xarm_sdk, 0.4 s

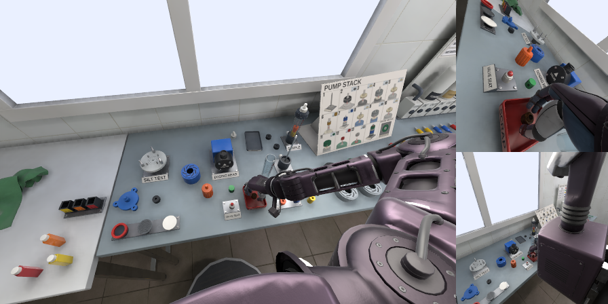R 341 -197 22, 0 0 -100, 84 54 0, 28, tips 12 19 105, 20 59 105, 5 60 106, -8 34 55, -19 34 49. Base. Head -18 52. Camera 122 -26 619, 59 -19 -79, -31 -95 0
arm.set_servo_cartesian([341.2, -197.4, 22.5, -179.9, 0.0, 122.6])
arm.set_gripper_position(299)
arm.move_thumb(12.4, 18.7, 104.7)
arm.move_index(20.3, 59.2, 105.1)
arm.move_middle(4.8, 60.0, 105.6)
arm.move_ring(-8.3, 34.0, 54.9)
arm.move_little(-18.5, 33.5, 48.6)
base.move(0.0, 0.0, 0.0)
head.move(-17.9, 52.0)

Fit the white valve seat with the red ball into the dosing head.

arm.set_servo_cartesian([341.5, -195.1, 93.2, -180.0, -0.1, 128.4])
arm.move_thumb(12.4, 18.8, 104.7)
arm.move_middle(4.8, 60.1, 105.6)
arm.move_ring(-8.3, 34.2, 55.0)
arm.move_little(-17.6, 32.5, 49.9)
head.move(-17.9, 51.9)
